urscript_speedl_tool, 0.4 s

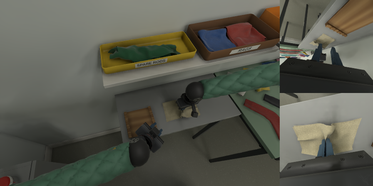R 235 714 333, -2 100 8, -95 1 -31, 2. L 66 624 186, 42 69 59, -68 -19 71, 30. Base. Camera 748, -2 85 52, 100 3 0

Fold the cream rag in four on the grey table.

speedl(in_tool([0.004, 0.001, -0.041, 0.02, -0.05, 0.00]), a=5) # right
rq_move(255) # right
speedl(in_tool([0.000, 0.000, 0.000, 0.00, 0.00, 0.00]), a=5) # left
rq_move(185) # left
set_base([0.000, 0.000, 0.000])
